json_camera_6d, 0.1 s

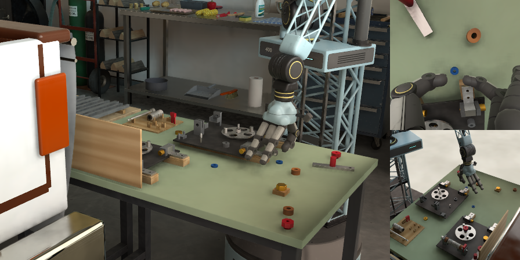R 271 72 1822, -3 95 32, -70 21 -68, 31, tips 0 -28 158, 30 124 157, 0 26 160, -30 121 160. Base. Camera 674, 2 -95 -32
{"arm": {"position": [0.271, 0.072, 1.822], "rotation": [0.715, 0.239, -0.657, -0.698, 0.211, -0.684], "gripper": 0.031, "thumb": [0.000, -0.028, 0.158], "index": [0.030, 0.124, 0.157], "middle": [0.000, 0.026, 0.160], "ring": [-0.030, 0.121, 0.160]}, "base": [0.000, 0.000, 0.000]}

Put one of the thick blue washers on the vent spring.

{"arm": {"position": [0.271, 0.078, 1.823], "rotation": [0.713, 0.239, -0.659, -0.700, 0.210, -0.682], "gripper": 0.031, "thumb": [0.000, -0.028, 0.158], "index": [0.030, 0.125, 0.157], "middle": [0.000, 0.026, 0.160], "ring": [-0.030, 0.125, 0.156]}, "base": [0.000, 0.000, 0.000]}
